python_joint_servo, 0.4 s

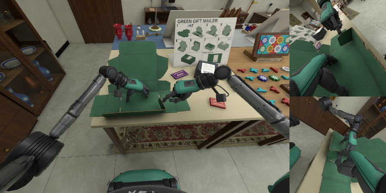R joints 29 52 -24 107 91 -72 -51, 447 -175 855, 2 14 -99, 20 97 14, 0, tips 33 78 94, 28 108 122, 6 40 64, -10 37 59, -22 38 54. L joints 42 19 -37 91 58 -77 -38, 509 15 816, 2 -2 -100, -25 97 -2, 94, tips 15 8 124, 21 -101 125, 4 -101 125, -13 -102 122, -28 -101 104. Torso joints 236. Base. Head -3 43. Camera 138 -4 1282, 63 -4 -77, -5 -100 1
right.servo_j([0.500, 0.908, -0.427, 1.874, 1.589, -1.250, -0.897])
right.gripper.move(0.000)
right.move_thumb(0.033, 0.078, 0.094)
right.move_index(0.028, 0.108, 0.122)
right.move_middle(0.006, 0.040, 0.064)
right.move_ring(-0.010, 0.037, 0.059)
right.move_little(-0.022, 0.038, 0.054)
left.servo_j([0.731, 0.332, -0.640, 1.580, 1.019, -1.336, -0.671])
left.gripper.move(0.094)
left.move_thumb(0.015, 0.008, 0.124)
left.move_index(0.021, -0.101, 0.125)
left.move_middle(0.004, -0.101, 0.125)
left.move_ring(-0.013, -0.102, 0.122)
left.move_little(-0.028, -0.101, 0.104)
torso.move(0.236)
base.move(0.000, 0.000, 0.000)
head.move(-0.052, 0.752)

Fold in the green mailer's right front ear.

right.servo_j([0.529, 0.849, -0.489, 1.897, 1.552, -1.268, -0.895])
right.move_index(0.028, 0.112, 0.121)
left.servo_j([0.737, 0.324, -0.657, 1.553, 1.008, -1.346, -0.671])
left.gripper.move(0.090)
left.move_thumb(0.015, 0.005, 0.125)
left.move_index(0.021, -0.101, 0.126)
left.move_middle(0.005, -0.099, 0.126)
left.move_ring(-0.013, -0.101, 0.122)
left.move_little(-0.028, -0.100, 0.105)
head.move(-0.049, 0.753)
